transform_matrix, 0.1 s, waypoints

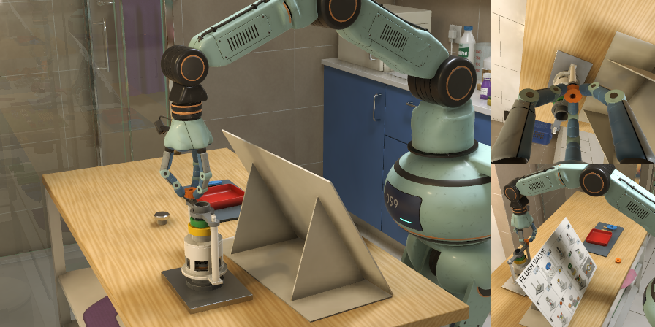R 642 59 192, 0 1 -100, -99 16 0, 21, tips 0 -19 146, 16 10 146, -16 9 147. Base. Camera 1096 1405 695, -37 -88 -30, -92 40 -2
matrix: -0.158 -0.987 -0.001 0.642 -0.987 0.158 0.006 0.059 -0.006 0.002 -1.000 0.192; gripper: 0.021; thumb: 0.000 -0.019 0.146; index: 0.016 0.010 0.146; middle: -0.016 0.009 0.147
base: 0.000 0.000 0.000

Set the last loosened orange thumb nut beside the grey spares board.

matrix: -0.163 -0.987 -0.001 0.641 -0.987 0.163 0.007 0.059 -0.007 0.002 -1.000 0.192; gripper: 0.007; thumb: 0.000 -0.011 0.143; index: 0.004 0.004 0.141; middle: -0.003 0.004 0.140
base: 0.000 -0.001 -0.001
